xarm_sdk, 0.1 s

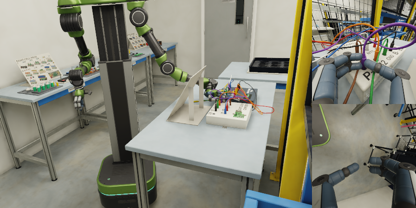R 257 -221 907, 55 1 -84, 84 0 55, 20, tips 0 -19 129, 12 18 130, -12 18 131. L 333 703 934, 93 34 -11, 34 -94 -6, 2, tips 0 9 126, 12 -11 131, -12 -10 131. Base. Camera 1785 285 1505, -93 0 -36, 3 100 -7
right.set_servo_cartesian([256.7, -220.9, 907.1, 146.8, -0.2, 90.4])
right.set_gripper_position(136)
right.move_thumb(0.0, -19.0, 129.4)
right.move_index(11.5, 18.4, 130.4)
right.move_middle(-11.5, 18.1, 130.6)
left.set_servo_cartesian([332.8, 703.0, 934.1, -150.9, -82.8, -9.1])
left.set_gripper_position(17)
left.move_thumb(0.0, 8.8, 126.4)
left.move_index(11.5, -11.3, 131.2)
left.move_middle(-11.5, -10.3, 131.0)
base.move(0.0, 0.0, 0.0)

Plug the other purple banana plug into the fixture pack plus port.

right.set_servo_cartesian([257.0, -220.0, 907.5, 146.7, -0.1, 90.4])
right.set_gripper_position(138)
right.move_thumb(0.0, -19.4, 129.6)
right.move_index(11.5, 19.0, 130.8)
right.move_middle(-11.5, 18.4, 130.7)
left.set_servo_cartesian([333.2, 703.0, 935.1, -154.7, -83.0, -5.3])
left.set_gripper_position(0)
left.move_thumb(0.0, -5.9, 116.1)
left.move_index(11.5, 3.1, 122.6)
left.move_middle(-11.5, 4.3, 121.9)
base.move(-0.2, 0.0, 0.0)
